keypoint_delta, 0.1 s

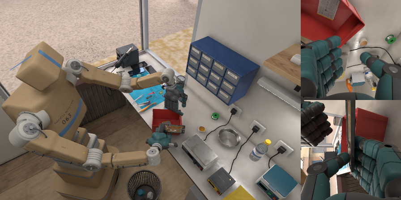R 80 1059 692, 26 36 90, 7 92 -39, 0, tips 0 -15 179, 43 10 183, 14 10 183, -14 10 183, -43 10 183. L 196 990 825, 36 91 -19, 72 -15 67, 43, tips 0 36 180, 43 -33 184, 14 -33 184, -14 -33 184, -43 -33 184. Camera 1213, 0 74 67, 100 1 0

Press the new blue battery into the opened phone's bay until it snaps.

R500500500499499500499499500t500521490i500491496m500491496r500491496l500491496 L503506539515489497500507524t500501500i500500500m500500500r500500500l500500500
